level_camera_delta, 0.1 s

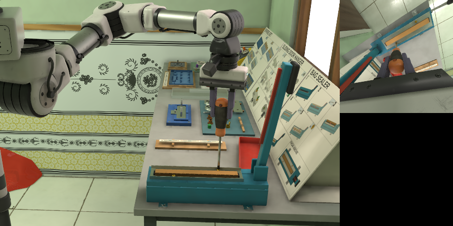R 136 368 971, 0 100 0, -95 0 31, 31. Base. Camera 1423, 0 36 93, 100 -1 0

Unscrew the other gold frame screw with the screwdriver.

R501503500500437501490 B500500500
